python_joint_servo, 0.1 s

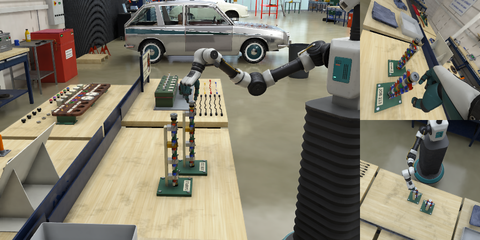R joints 48 35 78 44 -93 -20, 580 -448 1097, 0 0 -100, 96 29 0, 24, tips 15 19 124, 15 73 125, 7 44 74, -10 40 66, -21 40 59. Torso joints 411. Base. Camera 1513 1022 1587, -48 -82 -32, -86 51 -1
arm.servo_j([0.840, 0.617, 1.360, 0.770, -1.623, -0.357])
arm.gripper.move(0.024)
arm.move_thumb(0.015, 0.019, 0.124)
arm.move_index(0.015, 0.073, 0.125)
arm.move_middle(0.007, 0.044, 0.074)
arm.move_ring(-0.010, 0.040, 0.066)
arm.move_little(-0.021, 0.040, 0.059)
torso.move(0.411)
base.move(0.000, 0.000, 0.000)

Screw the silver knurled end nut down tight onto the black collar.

arm.servo_j([0.890, 0.547, 1.306, 0.694, -1.622, -0.373])
arm.gripper.move(0.025)
arm.move_index(0.015, 0.075, 0.125)
arm.move_middle(0.006, 0.044, 0.073)
